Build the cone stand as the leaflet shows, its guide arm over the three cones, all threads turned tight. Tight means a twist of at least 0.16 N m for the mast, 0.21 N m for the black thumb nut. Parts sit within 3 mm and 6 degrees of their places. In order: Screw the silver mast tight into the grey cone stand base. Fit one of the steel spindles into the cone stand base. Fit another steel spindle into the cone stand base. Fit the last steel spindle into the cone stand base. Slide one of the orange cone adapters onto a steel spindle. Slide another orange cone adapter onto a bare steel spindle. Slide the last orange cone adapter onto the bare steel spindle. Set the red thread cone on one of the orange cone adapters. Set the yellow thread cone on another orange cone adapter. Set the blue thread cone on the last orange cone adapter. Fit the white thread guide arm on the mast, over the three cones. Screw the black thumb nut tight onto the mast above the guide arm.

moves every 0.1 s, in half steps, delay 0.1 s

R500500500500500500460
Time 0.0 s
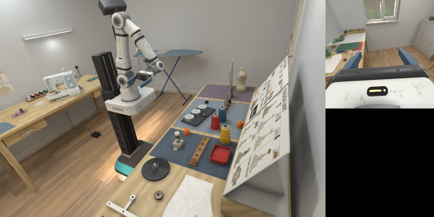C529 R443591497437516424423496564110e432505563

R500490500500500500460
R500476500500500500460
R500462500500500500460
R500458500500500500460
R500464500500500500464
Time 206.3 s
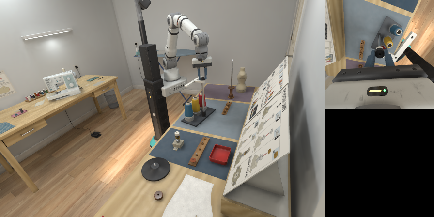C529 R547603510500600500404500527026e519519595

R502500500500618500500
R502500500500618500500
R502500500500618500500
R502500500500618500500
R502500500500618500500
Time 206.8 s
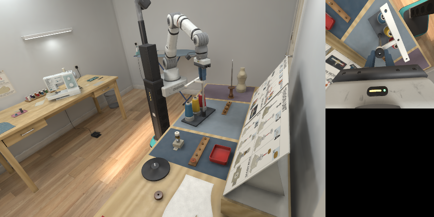C529 R547603510500600499473501596026e519519596

R502500500500618500500
R502500500500618500500
R502500500500618500500
R502500500500618500500
R502500500500618500500
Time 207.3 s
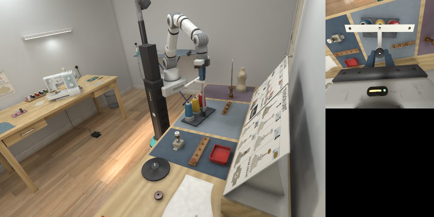C529 R547603510500600499569501573026e519519596

R502500500500618500500
R502500500500618500500
R500500500500618500500
R500500500500618500500
R502500500500618500500
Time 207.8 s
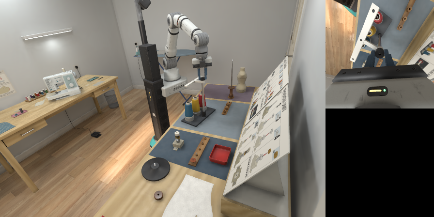C529 R547603510499600499598500479026e519519596

R502500500500618500500
R500500500500618500500
R500500500500618500500
R500500500500618500500
R500500500500620500500
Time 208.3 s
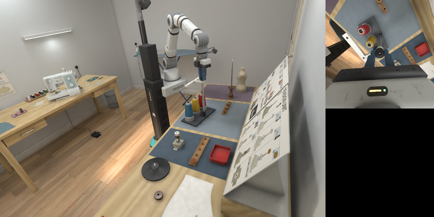C529 R547603510499600500532500405026e519519595

R502500500500620500500
R502500500500618500500
R500500500500618500500
R500500500500618500500
R502500500500594502500
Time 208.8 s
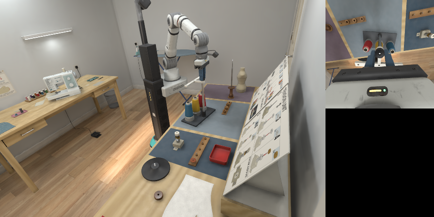C529 R547603510500600500435500424026e519520595

R502500500500550502500
hold
hold
hold
R500500500500500500511
hold
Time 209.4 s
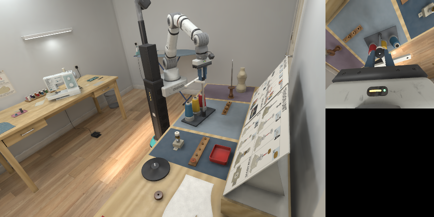C529 R547603510500600500414500449026e519520595

hold
hold
R500500500500474500500
R500500500500430500500
R500500500500396500500
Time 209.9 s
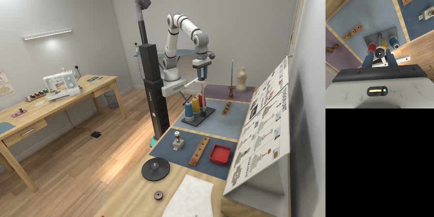C529 R547603510500600500420500440037e519520595

R500500500500384500500
R500500500500382500500
R500500500500382500500
R500500500500382500500
R500498500500382500500
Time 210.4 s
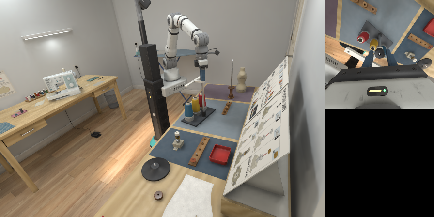C529 R547603510499600499509499400037e519520595

R500498500500382500500
R500500500502382500500
R500500500502382500500
R500500500500382500500
R500500500500382498500
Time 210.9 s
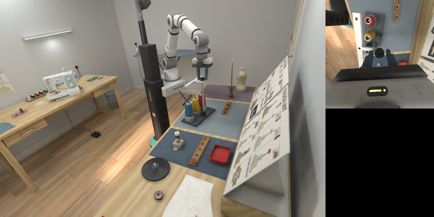C529 R547603510499600499590500456037e519520595

R500500502500382500500
R500500500500382500500
R502500500500382500500
R500498500500382500500
R500500500500382500500
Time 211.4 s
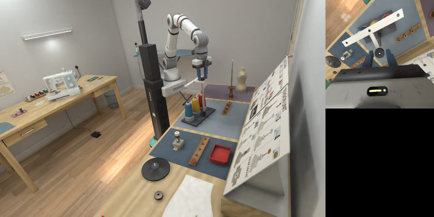C529 R547603510500600499584501555037e519519596

R500500500500382500500
R500500500500382500500
R500500500500382500500
R500500500500382500500
R500500502500382502500
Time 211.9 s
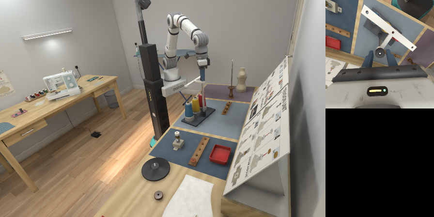C529 R547603510500600499496501600037e519519595

R500500500500382500500
R500498500500382500500
R500498500500382500500
R500500500500382500500
R502500500500382500500
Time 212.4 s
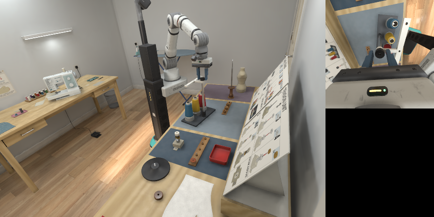C529 R547603510500600499412500548037e519519595

R500500500500406500500
R500500500500450500500
hold
hold
R500500500500500500463
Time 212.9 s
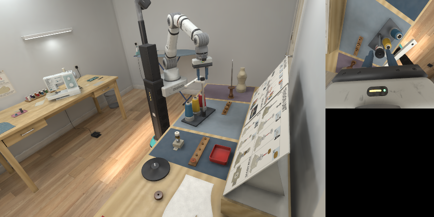C529 R547603510499600500400499497037e519520595

hold
hold
hold
hold
hold
R502498500500526500500
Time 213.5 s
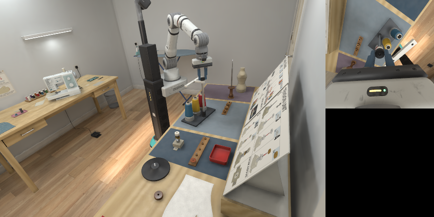C529 R547603510499600500400499496026e519520595

R500498500500568500500
R500498500500602500500
R502498500500616500500
R502498500500618500500
R502498500500618500500
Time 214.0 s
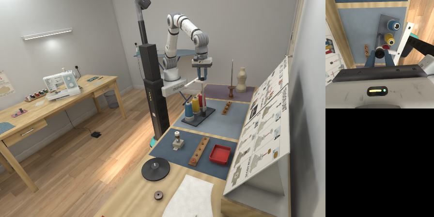C529 R547603510500600500416500554026e519520595

R502498500500618500500
R502498500500618500500
R502498500500618500500
R502498500500618500500
R502498500500620500500
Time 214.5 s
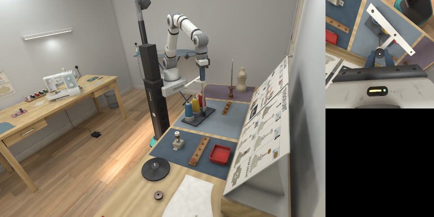C529 R547603510500600499503501600026e519519595

R502498500500620502500
R502498498500618500500
R502498498500618500500
R502498498500618500500
R500498498500618500500
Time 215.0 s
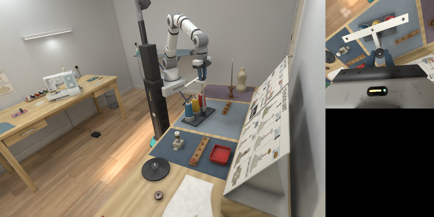C529 R547603510500600499587501548026e519519595

R500498498500618500500
R500498498500618500500
R500498498500618500500
R500498498498618500500
R500498500498618500500
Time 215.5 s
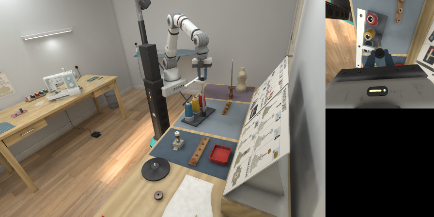C529 R547603510499600500587500450026e519520595

R500498500498618500500
R500498500500618500500
R500498498500618502500
R500498500500618502500
R500498500500618502500
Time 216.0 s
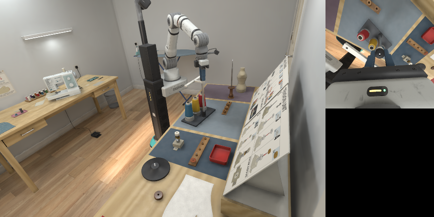C529 R547603510500600500502500400026e519520595

R500498500500618500500
R500498500500618500500
R500498500500594502500
R500498500500550502500
hold
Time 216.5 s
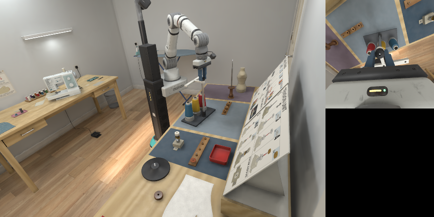C529 R547603510500600500418500443026e519520595

R500498500500502500500
hold
hold
R500498500498500500511
hold
hold
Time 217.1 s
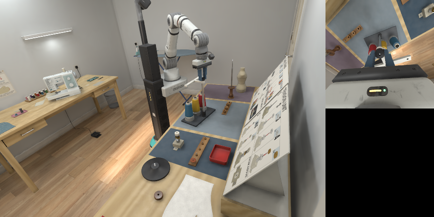C529 R547603510500600499414500449028e519520595

hold
R500500500500492500500
R500500502500454500500
R500500502500412500500
R500500500500388500500
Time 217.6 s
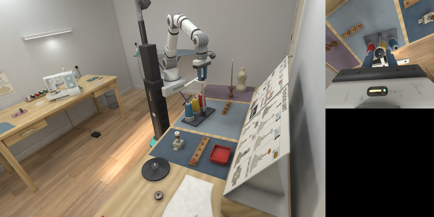C529 R547603510500600499426499432037e519519595

R500500500500382500500
R500500500500382500500
R500500500500382500500
R502500500500382500500
R502500500500382500500
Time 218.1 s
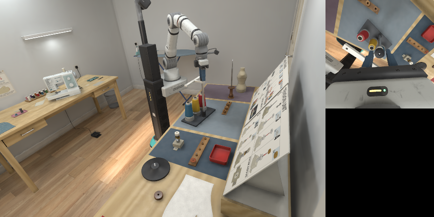C529 R547603510500600499519499402037e519519596

R500500500500382500500
R500500500500382502500
R500500500500382502500
R500500500502382500500
R500498500502382500500
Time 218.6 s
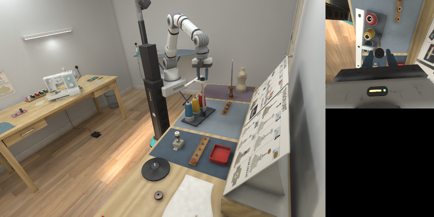C529 R547603510499600499594500466037e519519596

R500500500500382500500
R502500500500382500500
R500500502500382500500
R500500500500382500500
R500498500500384500500
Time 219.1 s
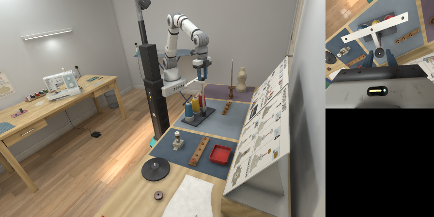C529 R547603510500600499577501563037e519519595

R500498500500384500500
R500500500500382500500
R500500500500382500500
R500500500500382500500
R500500500500382500500
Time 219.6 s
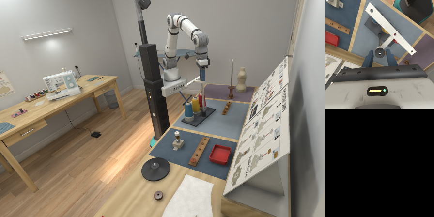C529 R547603510500600499486501599037e519519596

R500500500500382500500
R500500502500382500500
R500500500500382500500
R500500500500382500500
R500498500500390500500
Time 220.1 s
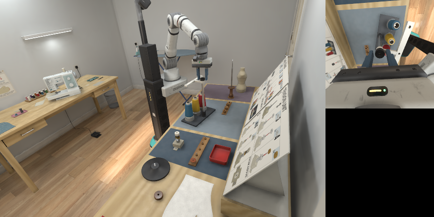C529 R547603510500600499408500539037e519520595

R500500500500428500500
R500500500500470500500
R500500500
R500498500500500500463
hold
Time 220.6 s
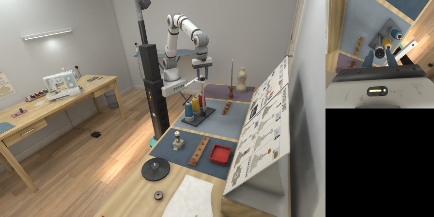C529 R547603510500600500400500497037e519520595

hold
hold
hold
hold
R502500500500508500500
R502500500500544500500
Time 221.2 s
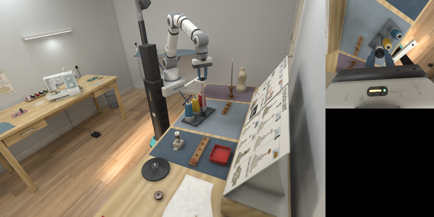C529 R547603510500600500400500497026e519520595

R500500500500586500500
R500500500500610500500
R502500500500614500500
R502500500500614500500
R502500500500616500500
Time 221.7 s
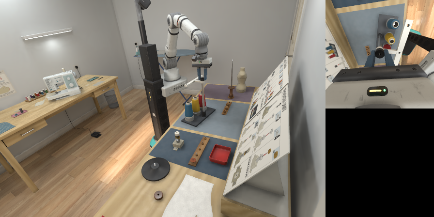C529 R547603510500600500421500561026e519520595

R502500500500616500500
R502500500500614500500
R502500500500614500500
R502500500500616500500
R502500500500616500500
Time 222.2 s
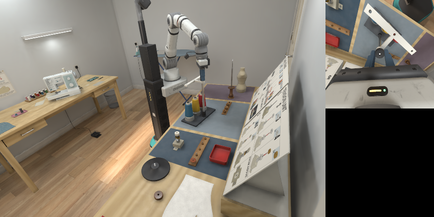C529 R547603510500600499509501600026e519519596

R502500500500614500500
R502500498500614500500
R502500498500616500500
R500500498500616500500
R500500498500614500500
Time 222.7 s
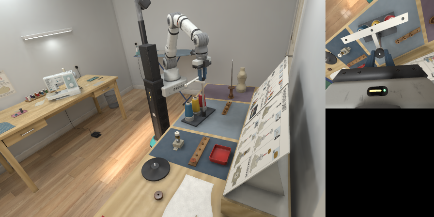C529 R547603510500600499589501545026e519519596

R500500498500614500500
R500500498500616500500
R500500498500616500500
R500500498500614500500
R500500500498614500500
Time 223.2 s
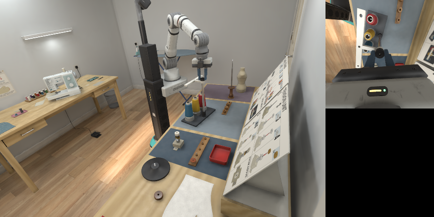C529 R547603510499600499586500449026e519520595

R500500500498610500500
R500500498498590500500
R500500500500566500500
R500500500500550500500
R500500500500548500500
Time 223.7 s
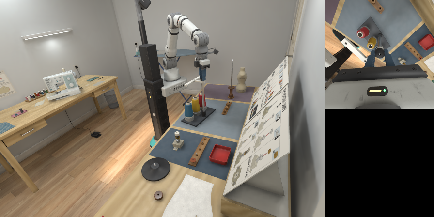C529 R547603510499600499521499402026e519520595

R500500500500548500500
R500500500500548500500
R500500500500548500500
R500500500500550500500
R500500500500548500500
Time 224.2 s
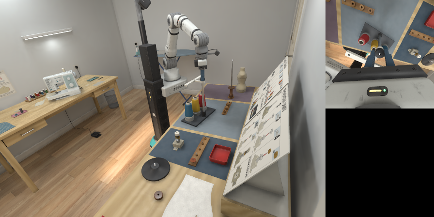C529 R547603510499600500482499402027e519520595

R500500500500544500500
R500500500500530500500
hold
hold
hold
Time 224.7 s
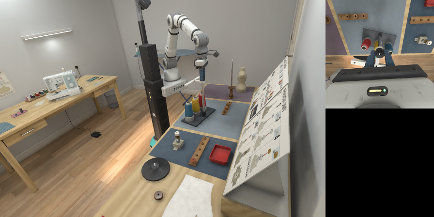C529 R547603510500600500455499411026e519520595

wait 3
R500502500
hold
hold
R500502500500516500500
R500502500500532500500
R500500500500542500500
R500500500500544500500
R500500500500544500500
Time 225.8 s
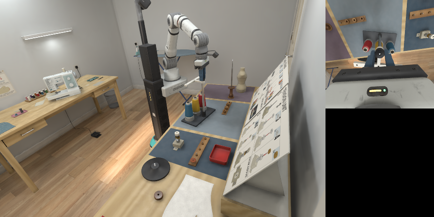C529 R547603510500600500441500419027e519520595

R500500500500542500500
R500500500500542502500
R500500500500540502500
R502500500500526500500
hold
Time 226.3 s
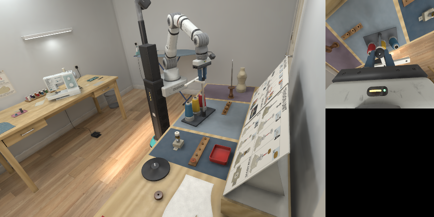C529 R547603510499600500416499445027e519520595

R500500500
hold
hold
R500500500500502500511
hold
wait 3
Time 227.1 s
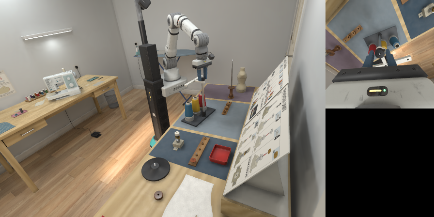C529 R547603510499600500414499449037e519520595

hold
R500500500500480500500
R500500500500444500500
R500500500500416500500
R502500500500406500500
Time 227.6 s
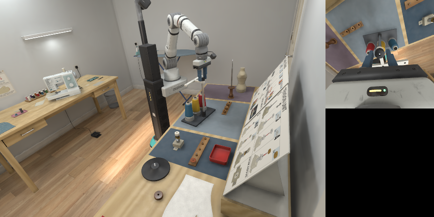C529 R547603510499600500429499430037e519520595

R502500500500406500500
R500498500500406500500
R500498500500426500500
R500500500500460500500
hold
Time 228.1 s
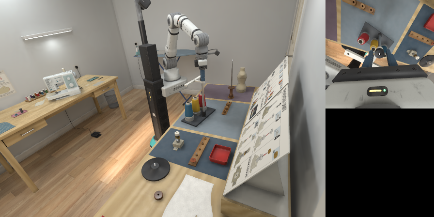C529 R547603510499600499494499400037e519520595

hold
R500498502500500500463
hold
R500500500
hold
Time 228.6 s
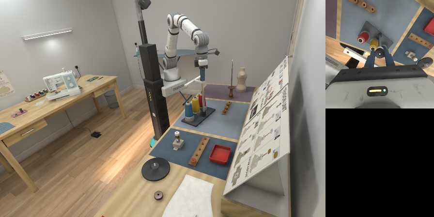C529 R547603510499600499497499400027e519519596

hold
hold
R500500500500510500500
R500500500500526500500
R500500500500540500500
R500500500500546500500
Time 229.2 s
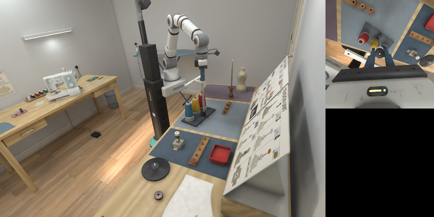C529 R547603510499600499487499401027e519520595

R500500500500546500500
R500500500500544500500
R500500500500534500500
R500500500500518500500
hold
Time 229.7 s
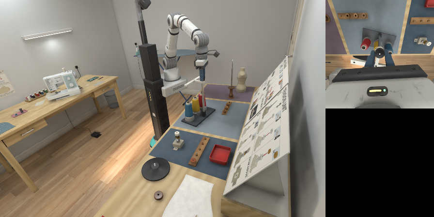C529 R547603510499600500455499411027e519520595

hold
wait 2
R500500500500532500500
R500500500500564500500
R500500500500582500500
R500500500498578500500
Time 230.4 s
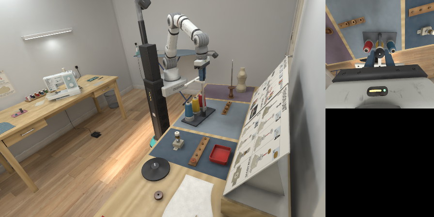C529 R547603510499600500433499426028e519520595

R500500500498552500500
R500500500500522500500
hold
hold
R500500500500500500511
hold
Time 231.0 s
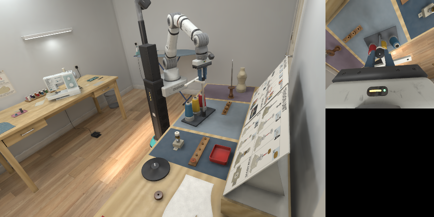C529 R547603510500600499414499449026e519520595

hold
hold
hold
hold
R500482500
R500462502500500500523
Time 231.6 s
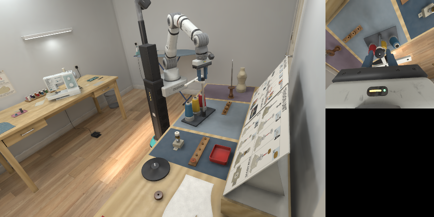C529 R547603510500600500414499449037e519520595

R498442510495500497500
R496436520489500494500
R491440533482500490500
R486450544476500487500
R482462554471500482500
